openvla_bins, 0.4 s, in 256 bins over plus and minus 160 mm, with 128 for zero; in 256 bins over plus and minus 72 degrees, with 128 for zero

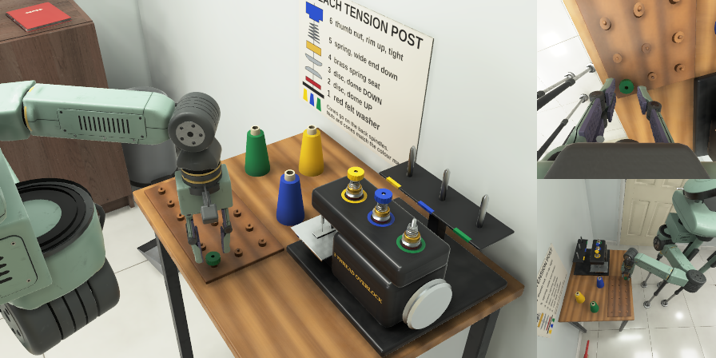R -99 113 971, 4 81 59, 98 -16 15, 36. Base. Camera 715, -3 -80 -59

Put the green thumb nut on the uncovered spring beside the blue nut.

128 135 133 128 128 128 76 128 128 128
